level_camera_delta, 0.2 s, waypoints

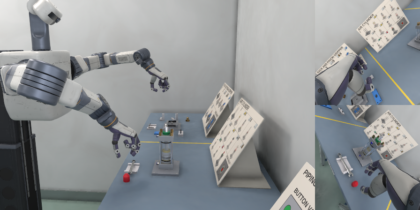R -126 402 1038, 0 100 -1, 91 0 42, 42, tips 15 19 125, 24 75 126, 7 75 126, -10 40 66, -21 39 59. L 11 246 1517, 0 100 -1, -96 0 27, 14, tips 18 -26 107, 18 -68 108, 6 -43 74, -10 -41 66, -21 -39 60. Base. Camera 517, 0 20 98, 100 1 0

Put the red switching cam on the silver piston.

R500554500500500500501t500499500i500500500m500500500r500500500l500500500 L500500500500500500501i500500500m500500499l500500499 B500500500
